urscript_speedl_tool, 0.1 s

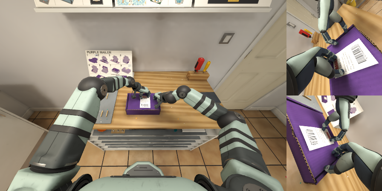R 101 583 424, -2 100 5, -37 -5 93, 43, tips 13 12 105, 18 67 105, 4 67 105, -11 68 102. L 11 586 471, 1 100 1, -95 1 -30, 39, tips 13 -14 104, 18 -65 105, 4 -65 105, -11 -66 102. Base. Head 0 50. Camera 1522, 0 77 64, 100 0 0

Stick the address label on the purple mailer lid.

speedl(in_tool([0.001, -0.003, 0.017, 0.00, 0.00, 0.00]), a=5) # right
rq_move(118) # right
set_thumb([0.000, 0.000, 0.000]) # right
set_index([0.000, 0.000, 0.000]) # right
set_middle([0.000, 0.000, 0.000]) # right
set_ring([0.000, 0.000, 0.000]) # right
speedl(in_tool([0.026, 0.006, -0.001, 0.00, 0.00, 0.00]), a=5) # left
rq_move(120) # left
set_thumb([0.005, 0.010, -0.001]) # left
set_index([0.000, 0.000, 0.000]) # left
set_middle([0.000, 0.000, 0.000]) # left
set_ring([0.000, 0.000, 0.000]) # left
set_base([0.000, 0.000, 0.00])
set_head([0.00, 0.00])
